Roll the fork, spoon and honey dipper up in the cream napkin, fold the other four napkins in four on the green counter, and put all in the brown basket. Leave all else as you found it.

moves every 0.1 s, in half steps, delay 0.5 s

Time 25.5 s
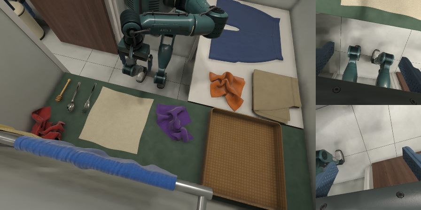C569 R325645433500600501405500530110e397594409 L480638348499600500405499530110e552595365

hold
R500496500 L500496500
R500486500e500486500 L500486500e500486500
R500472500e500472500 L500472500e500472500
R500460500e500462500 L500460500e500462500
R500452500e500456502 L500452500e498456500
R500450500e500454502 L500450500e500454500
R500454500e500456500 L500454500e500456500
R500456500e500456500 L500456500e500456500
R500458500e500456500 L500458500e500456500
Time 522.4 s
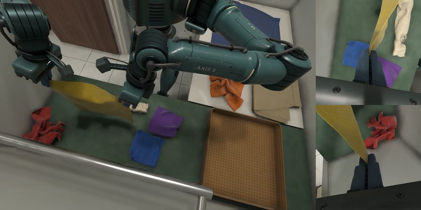C569 R413607306463592486476476406002e390566374 L477606290465592485525524594002e571568298

hold
hold
hold
hold
hold
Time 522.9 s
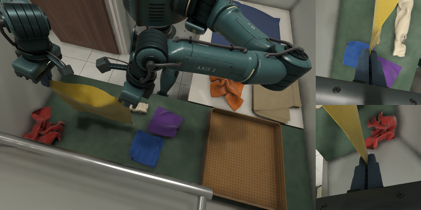C569 R413607306463592486476476406002e390566374 L477606290465592485525524594002e571568298

hold
hold
hold
hold
hold
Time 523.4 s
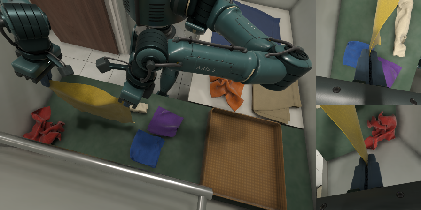C569 R413607306463592486476476406002e390566374 L477606290465592485525524594002e571568298

hold
hold
hold
hold
hold
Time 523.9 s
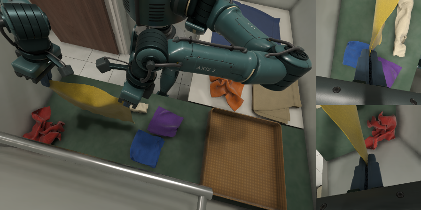C569 R413607306463592486476476406002e390566374 L477606290465592485525524594002e571568298

hold
hold
hold
hold
hold
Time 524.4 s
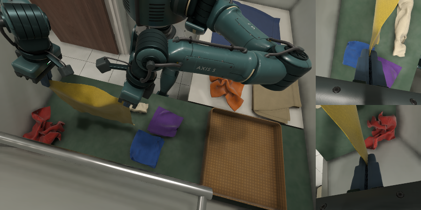C569 R413607306463592486476476406002e390566374 L477606290465592485525524594002e571568298

hold
hold
hold
hold
hold
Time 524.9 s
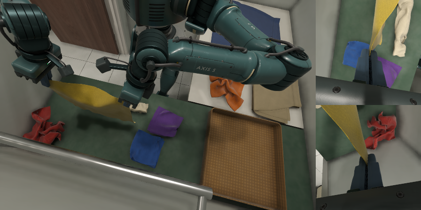C569 R413607306463592486476476406002e390566374 L477606290465592485525524594002e571568298

hold
hold
hold
hold
hold
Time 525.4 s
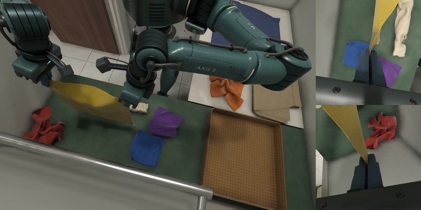C569 R413607306463592486476476406002e390566374 L477606290465592485525524594002e571568298

hold
hold
hold
hold
hold
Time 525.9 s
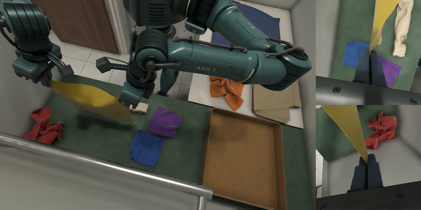C569 R413607306463592486476476406002e390566374 L477606290465592485525524594002e571568298

hold
L502502500502500500500
R498502502502500500500e502488502 L502502500504500500500
R496504502504500498500e502482504 L500504502506498500500
R494504502506500498500e502486504 L500504502506498498500
R494502504506500498500 L502504502506500498500
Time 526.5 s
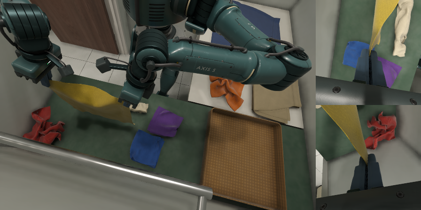C569 R413607306463592486476476406002e390566374 L477606290465592485525524594002e571568298

R496502502506500498500 L502504502506500498500
R496502502
R498504502504500500500 L500502500502500500500
L500502500502500500500
R500500500
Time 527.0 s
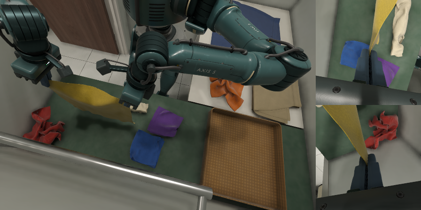C569 R412608307464592489476480405002e390563375 L478607290465593489524520595002e571569298

hold
hold
hold
hold
hold
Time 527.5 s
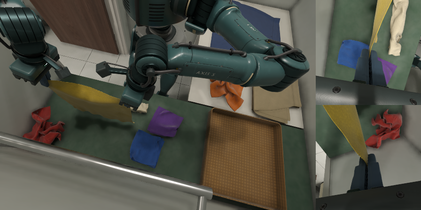C569 R411609307464593492476483404002e391564374 L478608290466594491524518595002e571569298

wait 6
R500510504502502502500 L502506506502500500500
R498522508504502502500 L502512510506500500500
R498532508508500504500 L500520510508500498500
R496538506510500504500 L500528506508500498500
R496542496 L498536496
R496542486 L498538486502500500500
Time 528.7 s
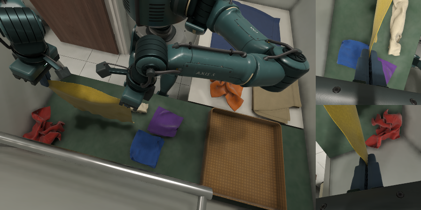C569 R411609307464593493476483405002e391564374 L478608290466594492524517595002e571569298

R494538478500500498500 L494538478
R492534472498500496500 L494536472e492510496
R492532468496500494500 L492534470498500500500e490508496
R492530468494498494500 L492530468496500500500e490508496
R490528466494498494500 L492528466496500502500
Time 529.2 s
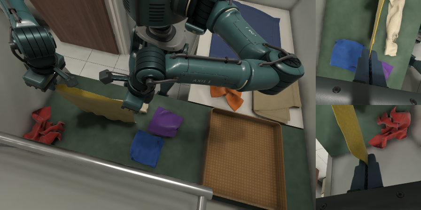C569 R410620307462592498476487404002e391569372 L478616290467594496524512596002e571573297

R490528464494500494500 L492528464496500502500
R492528464494500496500 L492530466494500502500
R492530466492498496500 L492530468494500502500
R490532468492498498500 L492532468494500502500
R492532468492498498500 L492532468492500502500
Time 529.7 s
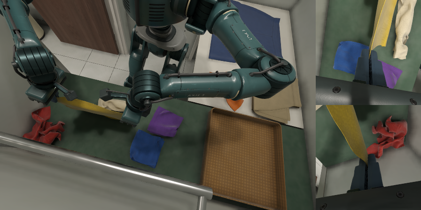C569 R408628299466594494476485404002e393574369 L475625282466594495524514596002e568576296

R492532468492500498500 L492532468492500502500
R492532470492500498500e510510492 L492532470492500502500
R492532468490498498500e508512492 L492534470492500502500e490510498
R492530468490498496500 L492532468492500502500
R492530468490498496500 L492530468492500502500
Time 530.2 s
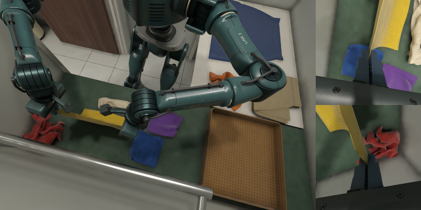C569 R406637290469594488476480405002e395580366 L473634273465593489524520595002e566580295

R492532468490498498500 L492534470492500502500
R494532468490498498500 L492532470492500502500
R492532468488498496500 L492534470492500502500
R492534470490498496500 L492532468490500502500
R492534470490498496500 L492534470490500502500
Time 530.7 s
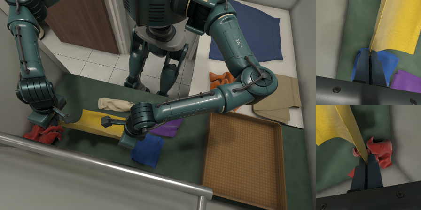C569 R403646281472594479476473407002e398585364 L471642264463591483524527593002e563584294

R492532468490498498500 L492532468492498502500
R492530468490498498500 L494532470492500502500
R494528472492500500500 L494528472492500502500
R494524476492500500500 L494526476492500502500
R496518480492500500500 L496518482494500502500
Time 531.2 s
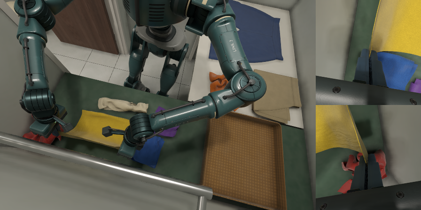C569 R401655273476592471477465409002e402591361 L469651256462589475523535591002e560588294

R496512488 L496512488496500502500
R498506494498500502500 L498506494
hold
R500500500
hold
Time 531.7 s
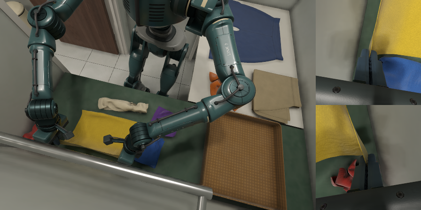C569 R400662266477590464477459412002e407597359 L467659249460587470523541588002e556593293

hold
hold
R500490506 L502490506
R502478514504500500500 L504480512502500498500
R506464522508500500500 L506466522506500498500e508474498
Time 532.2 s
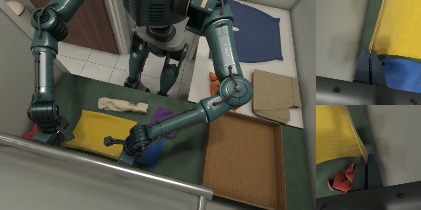C569 R399663265476590463477458412002e408597358 L467660248460586469522542588002e556593293

R508456530510502502500 L508460528508500496500
R508450532510502502500 L508454530510500496500
R508454532510502500500e480460510 L508456530510500498500
R508454534510502500500e480462512 L508456532508500498500
R508454536510500502500 L508456534508500498500
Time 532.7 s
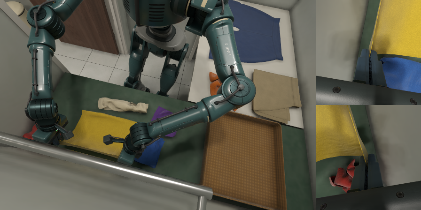C569 R400659267476591466477460411002e405595360 L467656251461587471522540589002e557590293

R508454536510500502500 L508456534510500498500
R510456536512502504500 L508456534510500496500
R510454536512502504500 L508454536508500496500
R508456536510502504500 L510454538508500498500
R508456538510502504500 L510454538510500498500
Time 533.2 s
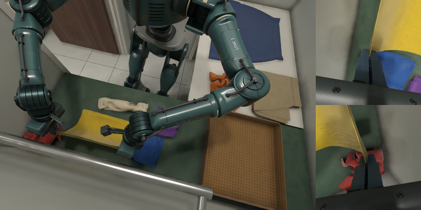C569 R402645277474593474477468408002e399585363 L470643259463590478523532592002e561584294

R510458538512502504500 L508456536510500498500
R510460536510502504500 L508458536508500498500
R510458536510502504500e496468510 L508458536508500498500
R510458536508502504500 L508458536506500498500
R510456536508502504500 L510458536506500498500
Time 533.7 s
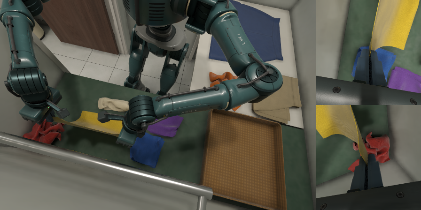C569 R405633287470594483477476406002e395578366 L472631270465593486524523594002e565579295

R508460538508502506500 L510458536506500498500e510476506
R508464536508502506500 L508464536506500498500
R508474532508500504500 L508474532506500498500
R508484530508500504500 L508484528506500500500
R506494526 L506494526
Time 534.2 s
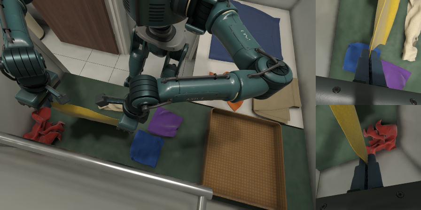C569 R408621297466594492476483405002e394570369 L475619279466594492524517595002e567574296

R506498524502502502500 L504498524
R504500520 L504500520
R504502516502500502500 L504500516
R504500512 L504500512
R502500508 L502500506
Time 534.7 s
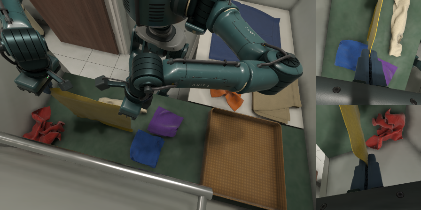C569 R410615305462593497476487404002e392567371 L477613288467594496524513596002e569571297

hold
hold
hold
hold
hold
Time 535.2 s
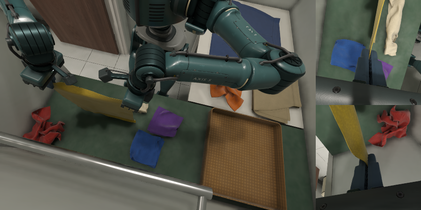C569 R411615309461592498476488404002e391566373 L478613292467594496524513596002e571571297

hold
hold
hold
hold
hold
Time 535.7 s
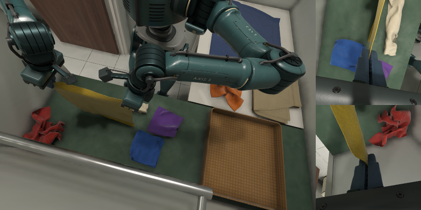C569 R411615309461592498476488404002e391567373 L478613292467594496524513596002e571571297

hold
hold
hold
hold
hold
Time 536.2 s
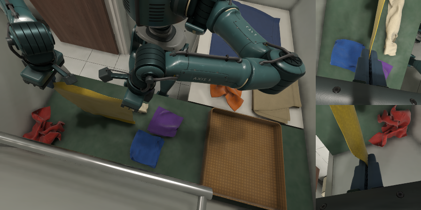C569 R411615309461592498476488404002e391567373 L478613292467594496524513596002e571571297

hold
hold
hold
hold
hold
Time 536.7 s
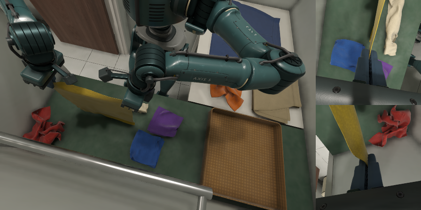C569 R411615309461592498476488404002e391567373 L478613292467594496524513596002e571571297

hold
hold
hold
R498506492 L498508494
R496514482498500498500 L496516484
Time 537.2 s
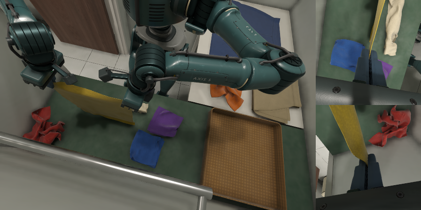C569 R411615309461592498476488404002e391567373 L478613292467594496524513596002e571571297

R492524470496500496500 L494524472
R490530464496500496500 L492530464498500500500
R490534460496498496500 L492532462
R492532460494498496500e508514490 L492534462496500500500
R490532460494498494500e508516490 L490534462496500500500
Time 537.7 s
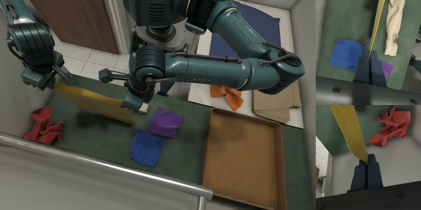C569 R410616307462592498475487404002e391567372 L477615290467594496524513596002e570572297

R490532462492498494500e508518488 L490534462496500502500
R490536462492498496500 L490534462494500502500
R492536464492500496500 L492536464492500502500e488510496
R492536464492500496500 L492536464492500502500e488510496
R490536464492498498500 L492538466494500502500e488514496
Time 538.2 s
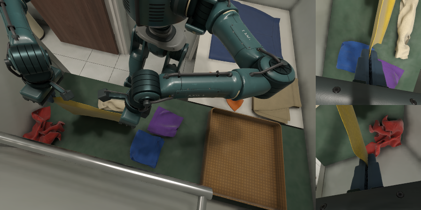C569 R408625297466594493476484404002e394572368 L475623280467594494525515596002e567576296

R490538464492498498500 L492540466494500502500e488516496
R492538464490498496500 L492538466492500502500
R492538466488498496500 L492538466490500502500
R490538466488498496500 L492538466490500502500
R492538466488498496500 L492538466490500502500
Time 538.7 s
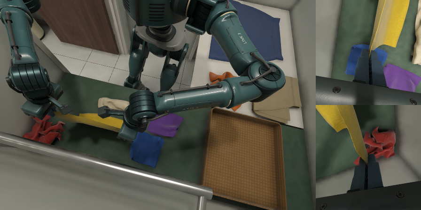C569 R405635287469594486476478405002e397578365 L473633270466593488525521595002e565580295

R492538466488498496500 L492540466490500504500
R492536466490498498500 L492540468490500504500
R492538466490498498500 L492538468492500502500
R492538466488498496500 L492538468492500502500
R490538468490498496500 L492540470492500502500
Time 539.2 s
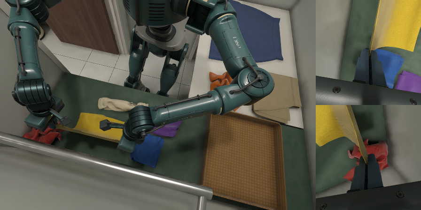C569 R403646278473593477476470408002e399585363 L470644261464591481524529593002e561585294

R492536472492498500500 L494536472490500502500
R494530476492500502500 L496530474492500502500e486506498
R496522482492500502500 L496522482494500502500e488504498
R496516488 L496514488
R498508494498500500500
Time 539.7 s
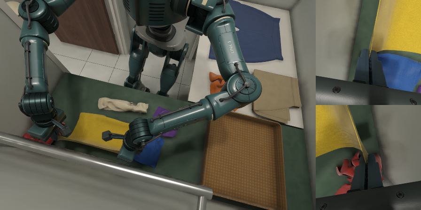C569 R400656269477592468477462410002e404593360 L468655252462589474523537590002e558590294

R500502498498500500500 L500502498498500500500
hold
hold
hold
R498508500504498502500 L502504510502496500500
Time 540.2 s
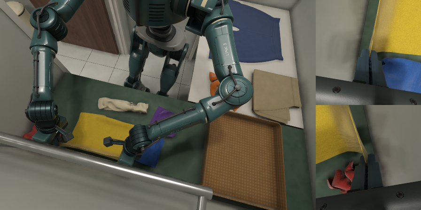C569 R399662264476590463478458412002e409597358 L467660248461587470523541588002e555592293

R496514502510496504500 L502504520506492500500
R498510510512496508500 L502502532508490498500
R500500520510496510500 L502498540508490494500
R502492530508498510500 L504496544506492494500
R504492538508500508500 L504498546504494494500
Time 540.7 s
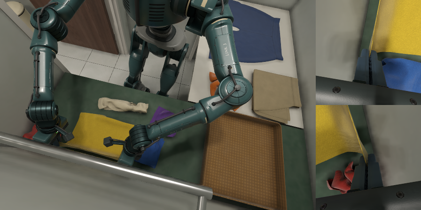C569 R399662264476590464479458412002e409597358 L467660249461587469522541588002e555593293

R506502542506500506500e462484520 L506504544504496496500
R506512544 L504510544
R504516544502502500500 L504516542502500500500
R504520542504502500500 L506520542
R506526538502500502500 L506524538
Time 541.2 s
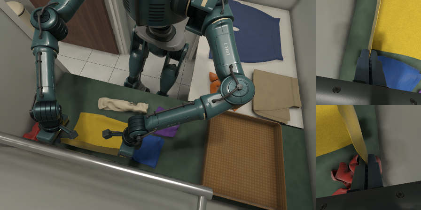C569 R399663271469591471484465408002e407596359 L468660259467590472516535592002e556591293

R506528534 L506528534
R504530532498500500500 L506530532
R506532530 L506532532498500502500e502510502
R506536528498500498500 L504534530496500502500
R504536526496498498500 L504534526496500500500
